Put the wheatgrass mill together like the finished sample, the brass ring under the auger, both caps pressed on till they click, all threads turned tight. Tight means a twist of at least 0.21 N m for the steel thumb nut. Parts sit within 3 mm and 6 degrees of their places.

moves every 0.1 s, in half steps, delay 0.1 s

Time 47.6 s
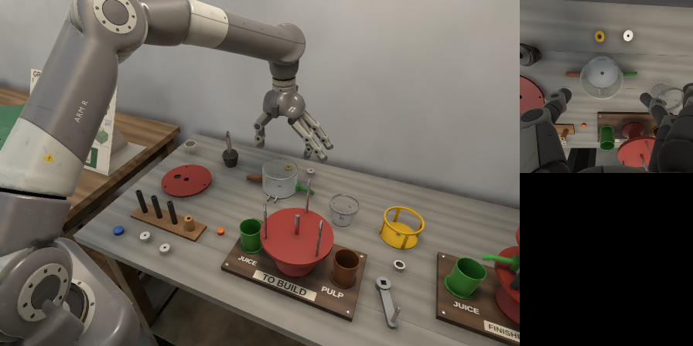C537 R513628442501600498589498455123t500426676i530624657m500572678r470624657e438529382

R500540500
R501518499
R501504499
hold
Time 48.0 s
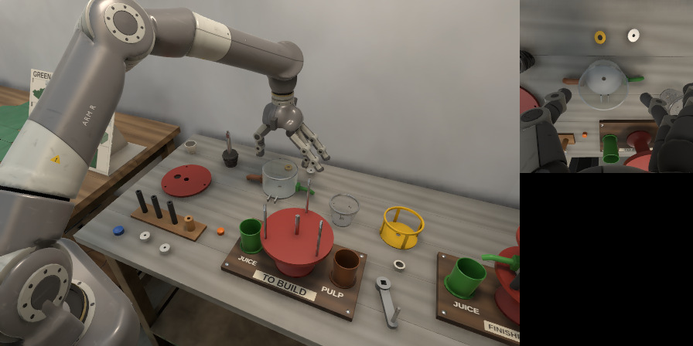C537 R512636443501600499589498454123t500426676i530624657m500572678r470624657e439534385

R501500499
hold
hold
R499504499
R497512497500502500500
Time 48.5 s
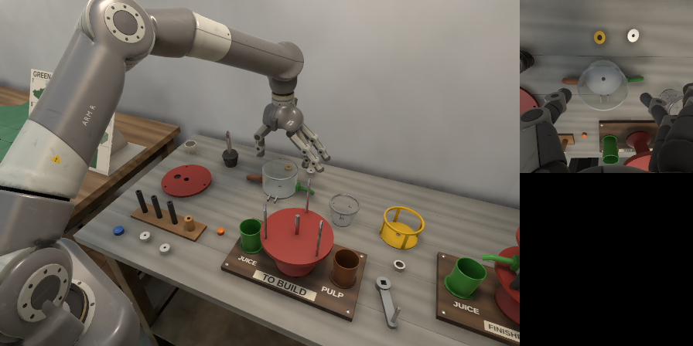C537 R513636443502600499589498454123t500426676i530624657m500572678r470624657e439534385

R494526497
R494536497
R496540499
R499540499
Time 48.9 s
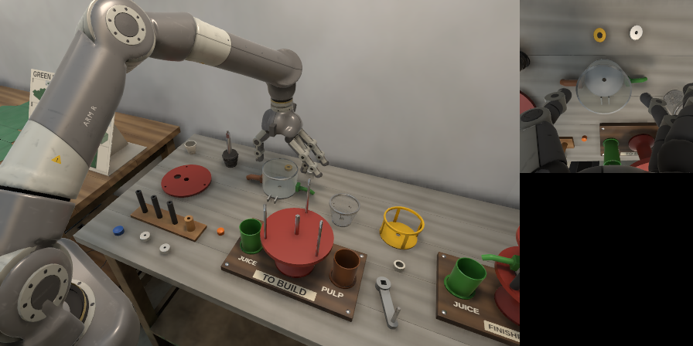C537 R512641442501600499588498453123t500426676i530624657m500572678r470624657e439535386

R499530499
R500516500
hold
hold
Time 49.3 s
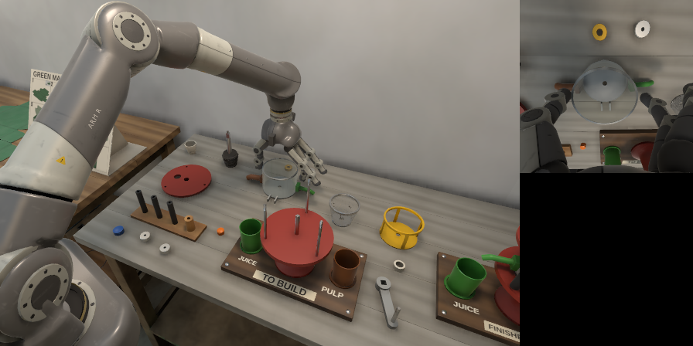C537 R511647442501600499588498453123t500426676i530624657m500572678r470624657e439537388

R501500499t500506500m500496500
Rm500495500
hold
Rm500495500
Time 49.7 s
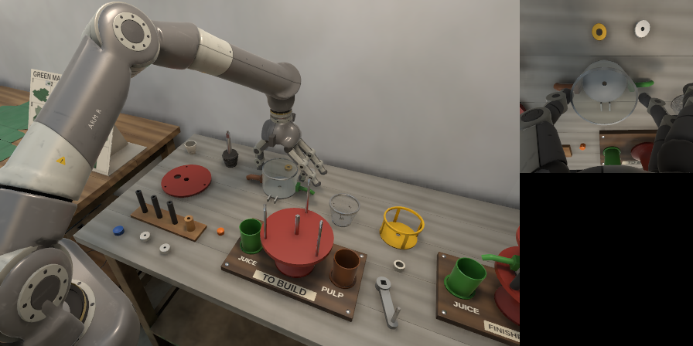C537 R512647442501600499588498453115t500430676i530624657m500568678r470624657e439537388

Rt500497500m500495500
Rm500495500
Rm500495500
Rm500495500
